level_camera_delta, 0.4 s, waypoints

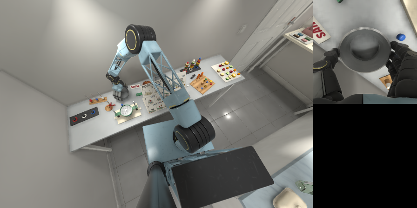R -359 929 601, 0 100 0, -36 0 -93, 135, tips 0 -82 176, 30 74 179, 0 77 178, -30 74 178. Base. Camera 983, 0 89 45, 100 0 0

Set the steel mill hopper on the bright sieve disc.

R503474494500500500482t500514502i500493500m500489501r500492500 B500500500
